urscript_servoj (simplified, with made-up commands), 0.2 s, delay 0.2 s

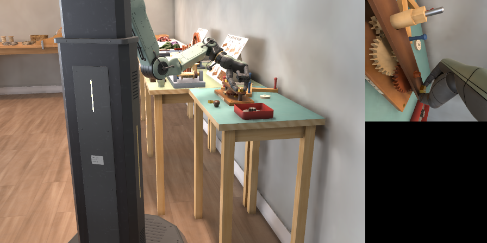R joints 31 18 89 -54 -91 11, 420 -425 876, -65 -27 -71, 39 -92 0, 10, tips 19 35 149, 21 76 150, 8 52 87, -13 49 77. Torso joints 650. Base. Camera -1243 -601 1216, 92 25 -29, 26 -97 -1
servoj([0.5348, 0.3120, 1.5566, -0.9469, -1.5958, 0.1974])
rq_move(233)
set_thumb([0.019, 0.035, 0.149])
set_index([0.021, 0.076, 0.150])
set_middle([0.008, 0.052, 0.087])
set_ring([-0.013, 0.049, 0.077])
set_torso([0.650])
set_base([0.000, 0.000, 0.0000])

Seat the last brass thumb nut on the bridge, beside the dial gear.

rq_move(255)
set_thumb([0.020, 0.052, 0.144])
set_index([0.023, 0.060, 0.145])
set_middle([0.008, 0.052, 0.081])
set_ring([-0.013, 0.048, 0.073])
set_base([0.000, 0.000, -0.0002])
